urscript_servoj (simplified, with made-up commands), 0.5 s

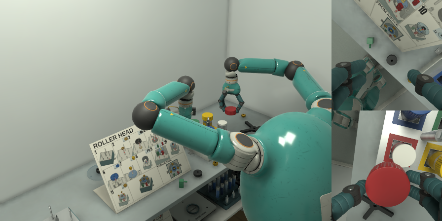R joints 102 54 -70 93 -77 98 -143, 474 -135 205, -5 -1 -100, 90 43 -5, 49, tips 0 -33 145, 12 33 146, -12 34 146. L joints 119 81 -88 122 -66 86 27, 367 217 230, 0 1 -100, 79 -61 -1, 56, tips 0 37 145, 12 -36 146, -12 -36 146. Torso joints 472. Base. Camera -626 893 979, 76 -45 -46, -52 -85 -4
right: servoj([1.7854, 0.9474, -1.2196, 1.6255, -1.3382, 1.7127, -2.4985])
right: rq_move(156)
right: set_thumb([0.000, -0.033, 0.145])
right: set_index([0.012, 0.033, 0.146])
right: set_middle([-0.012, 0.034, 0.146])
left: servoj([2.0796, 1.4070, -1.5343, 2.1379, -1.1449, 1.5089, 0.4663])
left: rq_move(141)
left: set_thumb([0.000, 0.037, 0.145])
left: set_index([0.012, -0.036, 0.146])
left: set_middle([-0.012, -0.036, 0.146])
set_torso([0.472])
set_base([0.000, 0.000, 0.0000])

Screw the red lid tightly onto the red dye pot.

right: servoj([1.7895, 0.8074, -1.2523, 1.4917, -1.3810, 1.6801, -2.5380])
right: rq_move(186)
right: set_thumb([0.000, -0.011, 0.139])
right: set_index([0.012, 0.015, 0.142])
right: set_middle([-0.012, 0.016, 0.142])
left: servoj([1.9197, 1.2468, -1.6353, 2.2394, -1.3896, 1.2748, 0.7681])
left: set_thumb([0.000, 0.038, 0.145])
set_base([0.000, 0.000, 0.0003])
